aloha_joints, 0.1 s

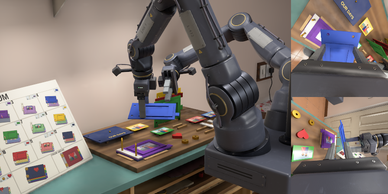R joints 6 61 24 75 22 78 -21, 456 48 180, -53 75 -38, -14 37 92, 25. L joints -9 19 -8 114 -10 39 -133, 435 183 162, 16 -19 -97, 62 -75 25, 83. Torso joints 581. Base. Camera -524 1078 519, 71 -67 -24, -69 -73 -2
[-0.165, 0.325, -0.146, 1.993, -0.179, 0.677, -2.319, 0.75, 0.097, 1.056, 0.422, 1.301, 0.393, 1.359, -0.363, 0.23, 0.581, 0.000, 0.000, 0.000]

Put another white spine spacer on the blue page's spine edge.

[-0.179, 0.333, -0.184, 2.011, -0.183, 0.660, -2.209, 0.66, 0.082, 0.783, 0.305, 1.541, 0.304, 1.221, -0.210, 0.33, 0.581, 0.000, 0.000, 0.000]
